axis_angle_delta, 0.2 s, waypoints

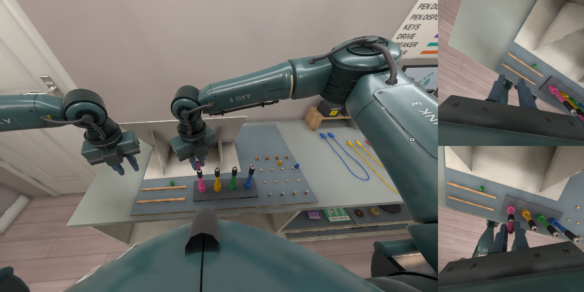R 396 38 187, 0 0 -100, 50 -87 0, 15. L 391 247 193, 3 5 -100, 33 -94 -4, 29. Base. Head -4 46. Camera 110 -6 557, 70 -5 -71, -8 -100 0

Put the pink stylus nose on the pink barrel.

right position: 0.0 -0.1 -0.8; gripper: 0.0
left position: 0.0 0.0 0.0
base: 0.0 0.0 0.0
head: 0.1 0.0
